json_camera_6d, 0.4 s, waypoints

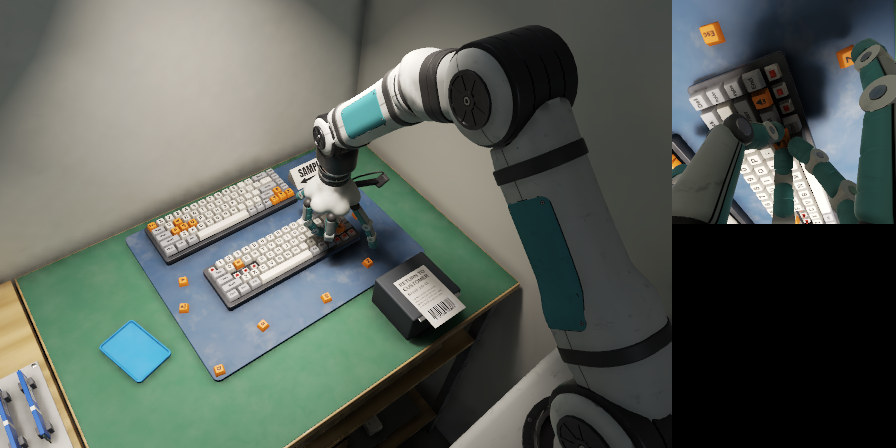R -15 11 1088, -8 65 75, -60 57 -56, 10, tips 0 -13 145, 89 -29 145, 7 10 145, -9 11 146, -100 -32 140. Base. Camera 895, 5 -65 -75
{"arm": {"position": [-0.015, 0.011, 1.088], "rotation": [0.797, 0.496, -0.344, -0.598, 0.573, -0.560], "gripper": 0.010, "thumb": [0.000, -0.013, 0.145], "index": [0.089, -0.029, 0.145], "middle": [0.007, 0.010, 0.145], "ring": [-0.009, 0.011, 0.146], "little": [-0.100, -0.032, 0.140]}, "base": [0.000, 0.000, 0.000]}

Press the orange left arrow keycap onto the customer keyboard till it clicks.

{"arm": {"position": [0.006, 0.016, 1.106], "rotation": [0.856, 0.431, -0.287, -0.512, 0.626, -0.589], "gripper": 0.000, "thumb": [0.000, -0.010, 0.144], "index": [0.089, -0.029, 0.145], "middle": [0.006, 0.009, 0.144], "ring": [-0.006, 0.007, 0.144], "little": [-0.100, -0.033, 0.140]}, "base": [0.000, 0.000, 0.000]}
